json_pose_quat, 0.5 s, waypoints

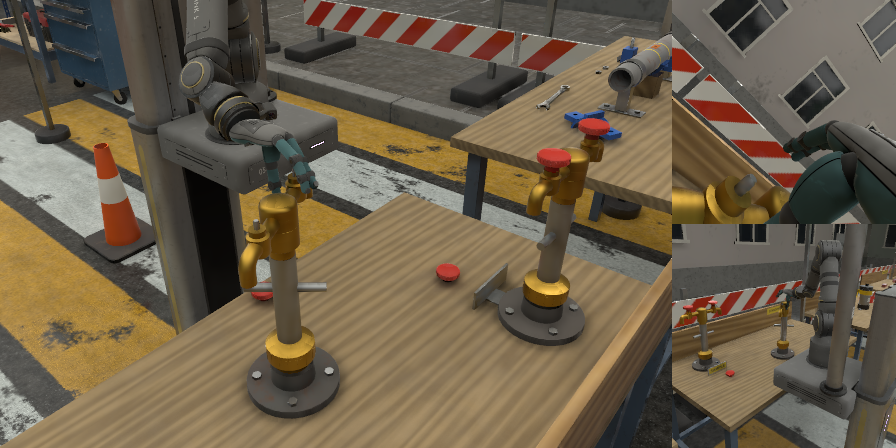R 492 -260 342, 53 -10 -84, 83 -15 54, 81, tips 13 -11 103, 18 89 104, 4 90 106. Base. Camera 1018 -743 727, -58 62 -53, 74 67 -3
{"arm": {"position": [0.492, -0.260, 0.342], "rotation": [0.216, 0.736, 0.616, 0.181], "gripper": 0.081, "thumb": [0.013, -0.011, 0.103], "index": [0.018, 0.089, 0.104], "middle": [0.004, 0.090, 0.106]}, "base": [0.000, 0.000, 0.000]}

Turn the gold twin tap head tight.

{"arm": {"position": [0.514, -0.247, 0.342], "thumb": [0.012, -0.011, 0.103]}}
